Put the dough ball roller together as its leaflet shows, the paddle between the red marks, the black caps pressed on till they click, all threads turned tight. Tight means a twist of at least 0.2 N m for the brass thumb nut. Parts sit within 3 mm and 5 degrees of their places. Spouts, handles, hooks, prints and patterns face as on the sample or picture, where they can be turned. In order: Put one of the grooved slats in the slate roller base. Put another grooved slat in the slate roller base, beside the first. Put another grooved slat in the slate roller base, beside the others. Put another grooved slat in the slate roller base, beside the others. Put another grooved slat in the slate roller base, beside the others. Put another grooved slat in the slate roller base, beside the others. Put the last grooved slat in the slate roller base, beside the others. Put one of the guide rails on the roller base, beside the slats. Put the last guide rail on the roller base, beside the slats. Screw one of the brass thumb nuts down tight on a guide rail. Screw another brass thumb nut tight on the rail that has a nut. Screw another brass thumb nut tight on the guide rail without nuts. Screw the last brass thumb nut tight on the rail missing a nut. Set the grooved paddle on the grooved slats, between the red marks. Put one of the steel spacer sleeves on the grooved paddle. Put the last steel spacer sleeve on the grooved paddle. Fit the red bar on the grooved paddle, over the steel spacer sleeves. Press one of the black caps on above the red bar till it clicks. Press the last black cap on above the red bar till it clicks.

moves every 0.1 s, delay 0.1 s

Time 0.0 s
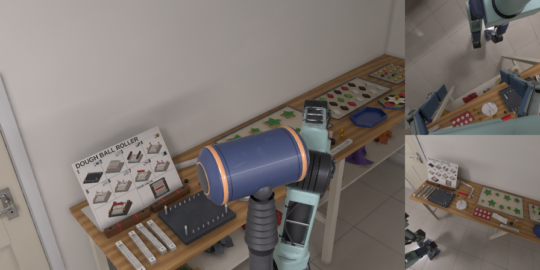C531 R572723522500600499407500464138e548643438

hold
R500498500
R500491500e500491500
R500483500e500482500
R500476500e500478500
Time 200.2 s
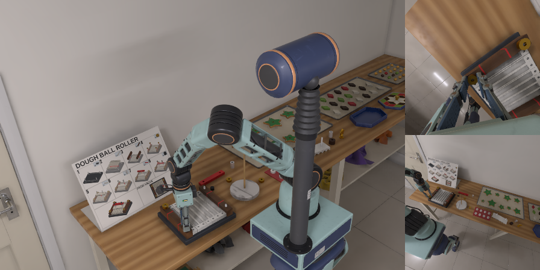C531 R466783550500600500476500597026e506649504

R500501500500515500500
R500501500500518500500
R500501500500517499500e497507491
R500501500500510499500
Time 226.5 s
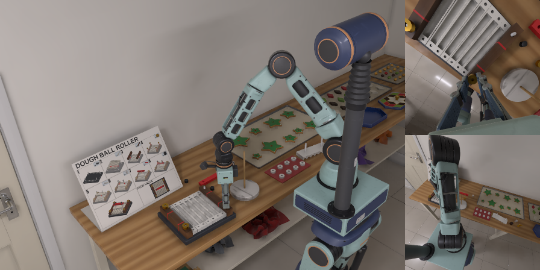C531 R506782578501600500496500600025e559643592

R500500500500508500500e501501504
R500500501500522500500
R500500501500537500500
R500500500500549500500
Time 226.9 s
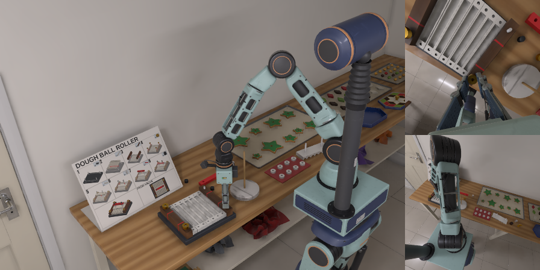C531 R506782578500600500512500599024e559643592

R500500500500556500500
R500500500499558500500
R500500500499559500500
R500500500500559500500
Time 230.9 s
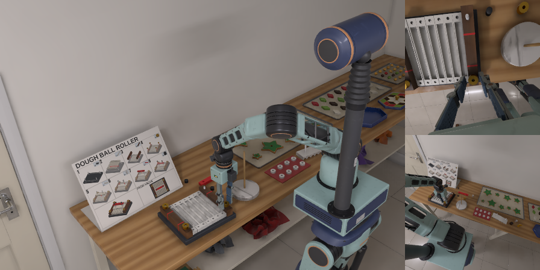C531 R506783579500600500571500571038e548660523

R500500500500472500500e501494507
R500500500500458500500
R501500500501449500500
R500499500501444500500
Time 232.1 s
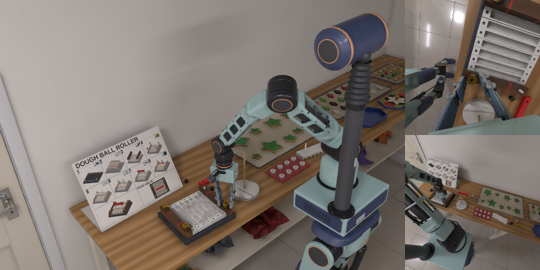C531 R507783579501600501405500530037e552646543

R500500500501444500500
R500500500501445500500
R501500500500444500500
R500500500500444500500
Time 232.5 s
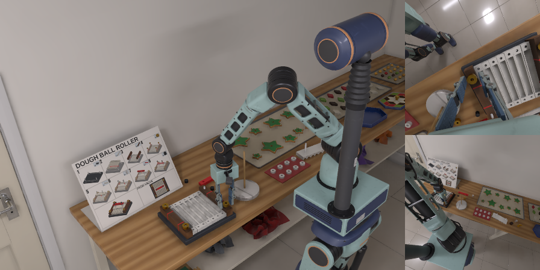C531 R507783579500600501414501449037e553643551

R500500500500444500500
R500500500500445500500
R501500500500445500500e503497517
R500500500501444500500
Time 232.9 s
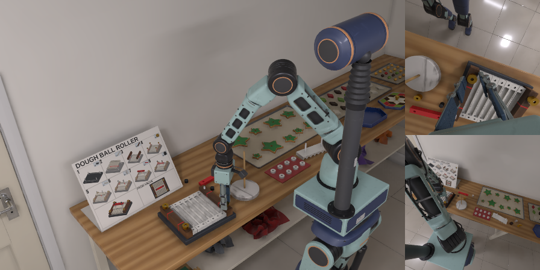C531 R507783579500600500480500402037e554641561

R500500500501444500500
R500500500500445500500
R500500501500444500500
R500500500500444500500
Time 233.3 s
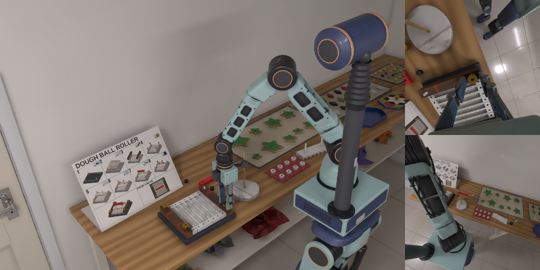C531 R507783579500600500559500419037e556640569

R500500500501444500500
R501500500501445500500
R501500500500445500500e502501516
R500500500500445500500
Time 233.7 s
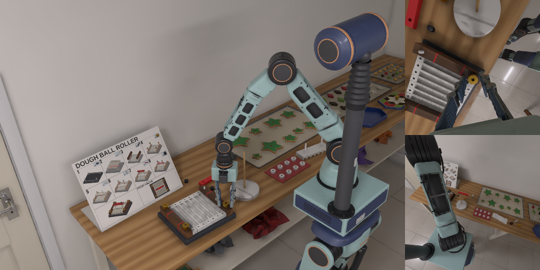C531 R506783578500600500600500491037e557640577

R500500500500444500500
R500500500501443500500
R500500500501444500500
R500500500500445499500
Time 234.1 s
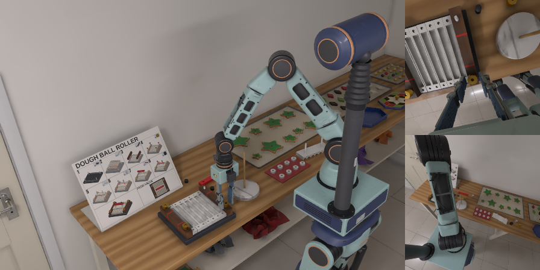C531 R507783578500600500573500568037e558641585

R500500500500446500500
R500500501500453500500
R501501500500464500500e503508521
R500501500500481500500
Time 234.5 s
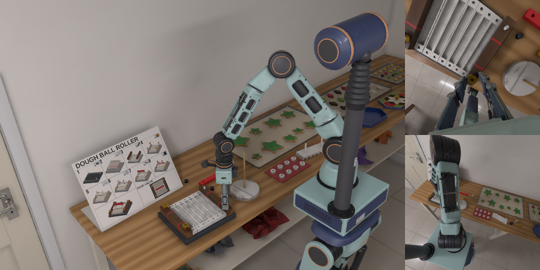C531 R507782578500600500504500600037e559643593

R500500500500493500500
hold
hold
R500500500500501500476
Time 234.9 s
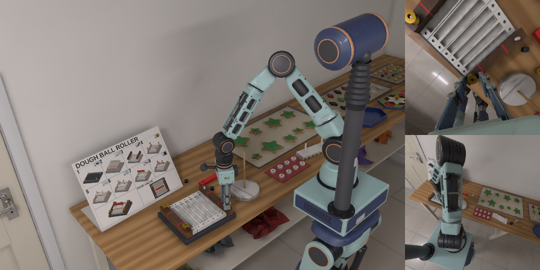C531 R507782578501600500486500599037e559645597

R500500500
hold
hold
hold
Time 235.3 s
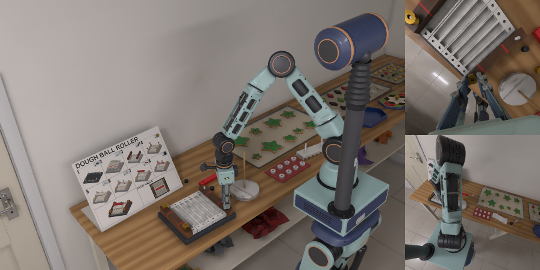C531 R507783578501600500487500599026e559645596

hold
R500500501500502500500
R500500501500514500500
R500500501500528500500
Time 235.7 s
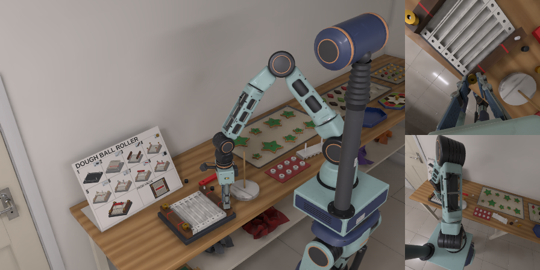C531 R507783578501600500488500599024e559644596

R500500501500542500500
R500500501500552500500
R500500501500556500500
R500500501499556501500
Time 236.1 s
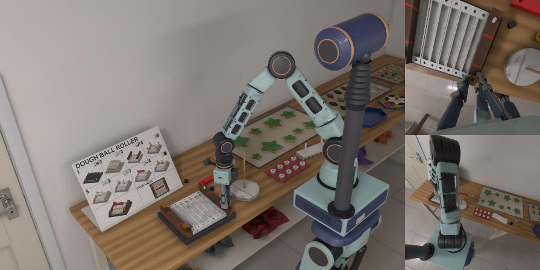C531 R507783578501600500543500590024e559643591

R500500501499556501500
R500500501500556500500
R499500501500556500500
R499500501500557500500
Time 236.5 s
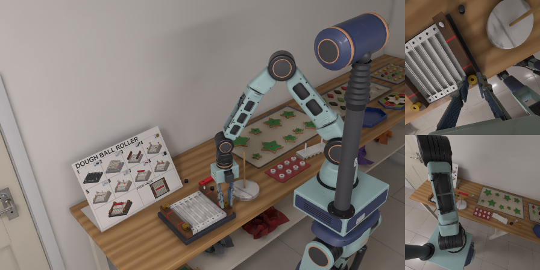C531 R507783578500600499596500528024e558641584

R500500501500556500500
R500500501500557500500e497498478
R500500501500556500500
R500500501500556500500
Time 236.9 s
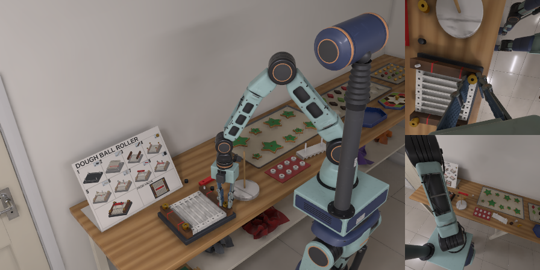C531 R507783578500600500585500447024e557640575

R500500501499556500500
R500500501499556500500
R500500501500555500500
R499500500500556500500e496502477
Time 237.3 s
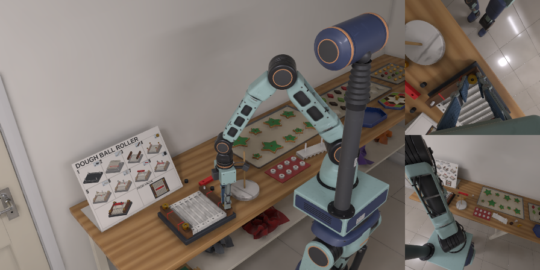C531 R507783579499600500518500402024e555640568

R499500500499556500500
R499500500499556500500
R500500500499556500500
R500500500499556500500
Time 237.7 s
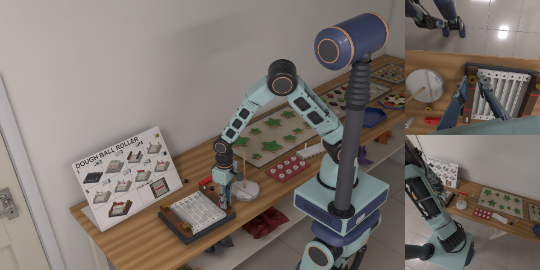C531 R507783579500600501438500421024e554641559

R500500500500556500500e497506478
R500500500500556500500
R499500500500556500500
R499500500500556500500
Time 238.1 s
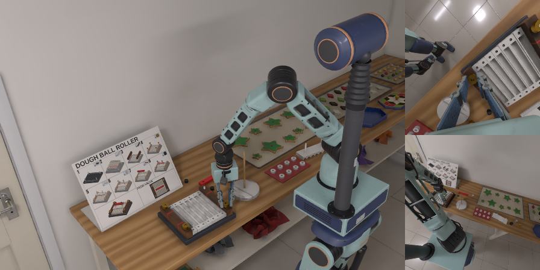C531 R507783579501600500400501493024e553643551

R499500500500555500500e496509477
R499500500499556500500
R499500500499556500500
R499500500500556500500
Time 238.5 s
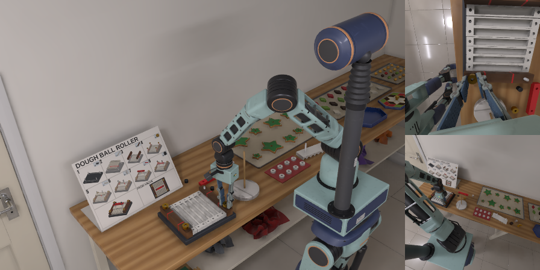C531 R507783579501600500428500569024e551647542

R499501500500555500500e496514477
R499501500499556500500
R499501500499556500500
R499501500499554500500
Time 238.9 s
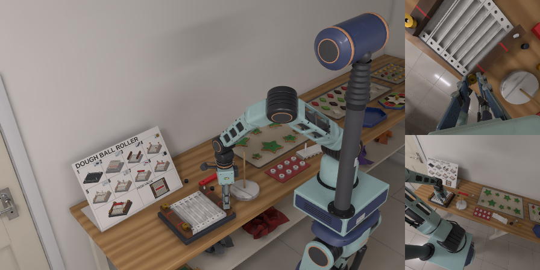C531 R507783579500600500503500600024e550652533

R499501500499547500500e496514484
R499501500499536500500
R499501500500521500500
hold
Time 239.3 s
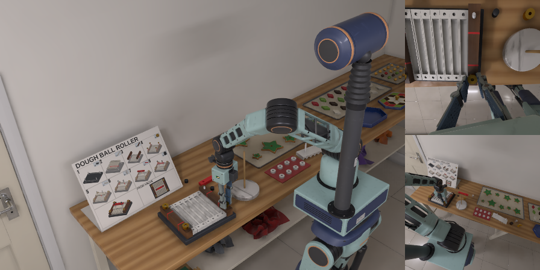C531 R507783579500600500566500575024e548658526

hold
hold
R499501500500499500513
hold
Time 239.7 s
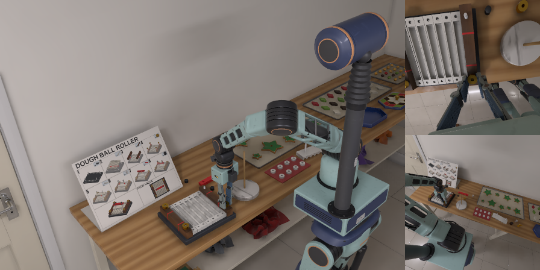C531 R507783579500600500571500570024e548658525

hold
hold
R501500500500492500500
R501500500500478500500
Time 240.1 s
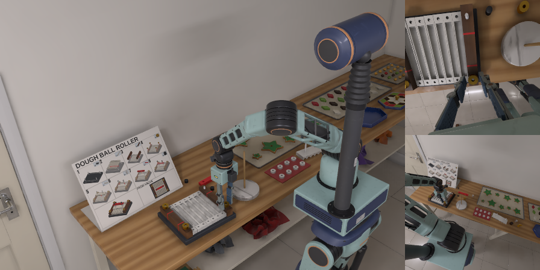C531 R506783579500600500571500571037e548658525

R501500500500463500500
R500500501500451500500
R499500501501444500500
R500499500501441500500e504487518
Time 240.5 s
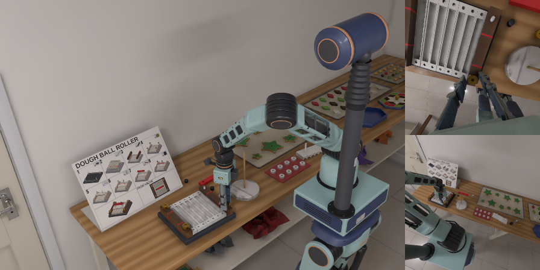C531 R507783579501600499528500596037e549654531

R500499499500442500500
R500500500500442500500
R500500501500442501500
R500500500501441501500e504490519
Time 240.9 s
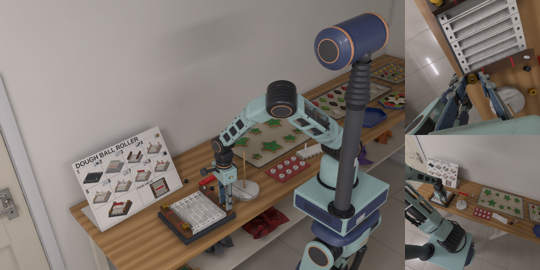C531 R507783579501600500444501583037e550649539

R500499500501441500500
R500500499501442500500
R500500500500442500500
R501500501500442500500
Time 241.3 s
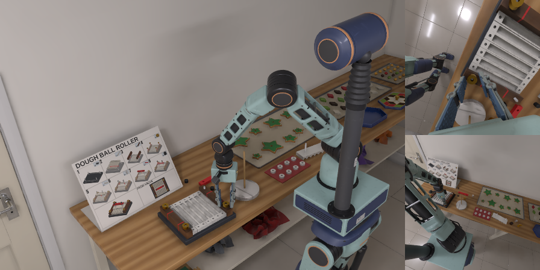C531 R506783579500600501400500509037e552644548

R500499500501441500500
R500500500501442500500
R500500500500442500500
R501500500500442500500
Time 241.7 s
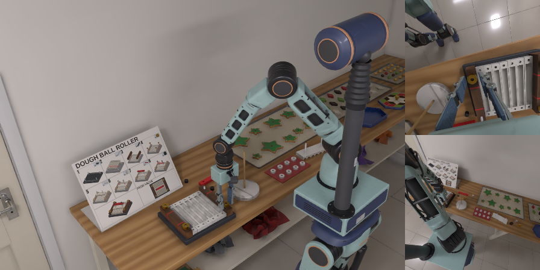C531 R506783579499600501429500430037e554641558

R500500500501442500500e503498517
R500500500501441500500
R500500500501441500500
R500500501500441499500
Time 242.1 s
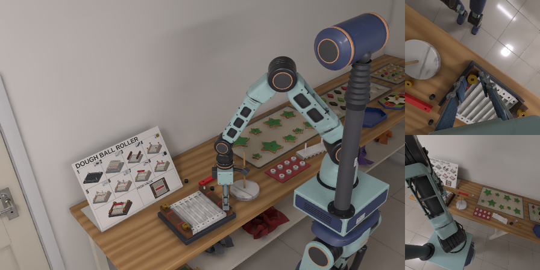C531 R507783579499600501508501400037e555640566

R500500500500442499500
R500500500500442500500
R501500500500442500500e503500516
R501500500501442500500
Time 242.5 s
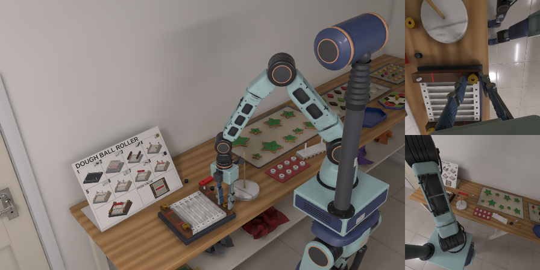C531 R506783579500600500582500443037e556640575

R500500500501447500500
R500500500500457500500
R499500500500471500500
R500500500500487500500
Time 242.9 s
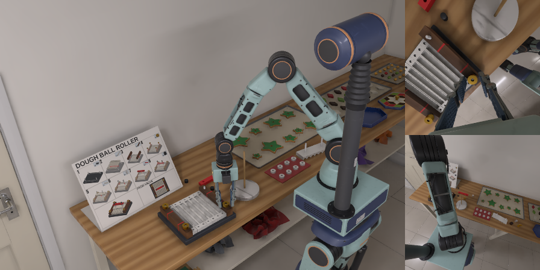C531 R507783579500600500599500517037e557641582

hold
R500500500500500500500
hold
R500500500500500500476
hold
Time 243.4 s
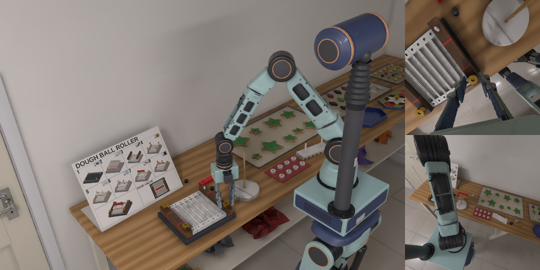C531 R506783578500600500596500528037e557641583

hold
hold
hold
hold
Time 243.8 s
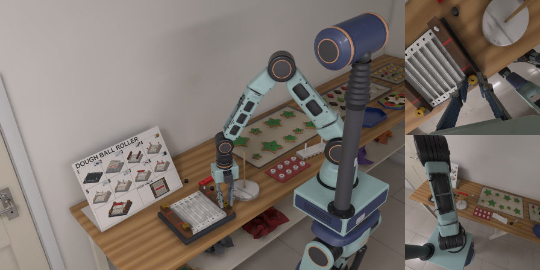C531 R507783579500600500596500528026e557641583

R500500500500508500500
R500500500500521500500
R500500500500535500500
R500500500499547500500
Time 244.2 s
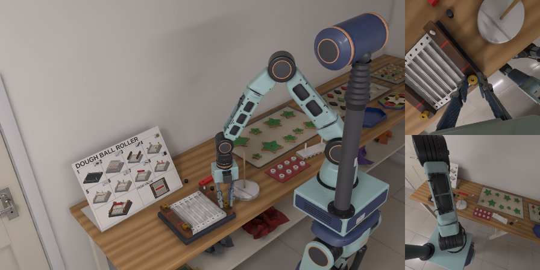C531 R507783579500600500599500514026e557641582

R500500500499554500500
R499500500500556500500
R499500500500556500500
R499500500500556500500e497500478
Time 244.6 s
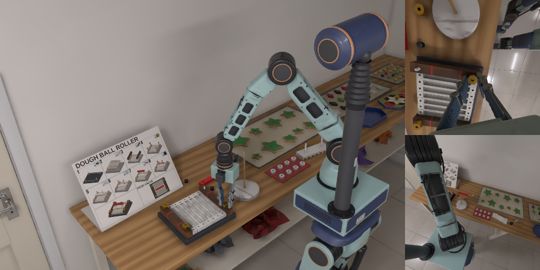C531 R507783579500600499582500442026e556640575

R499500500500555500500
R499500500500555500500
R499500500499556500500
R499500500499556500500
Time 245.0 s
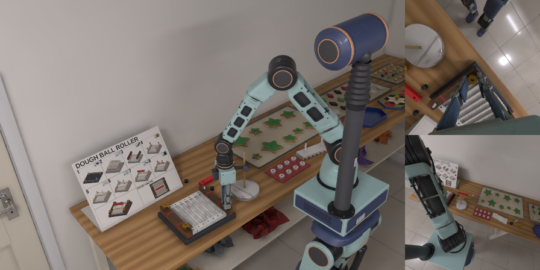C531 R507783579500600500513500401026e555640566

R499500500500556500500
R499500501500557500500e496504477
R499500501500556501500
R499501501500556501500
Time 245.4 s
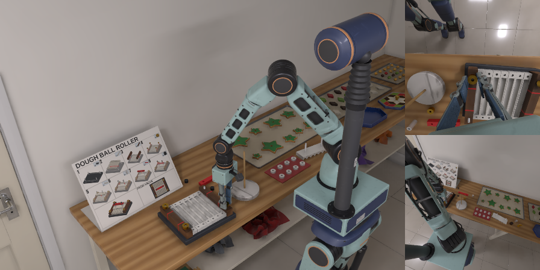C531 R507783579500600500435500424026e554641558

R499501501500555500500
R499501501499555500500
R499501501500556500500
R500501501500556500500e496509476
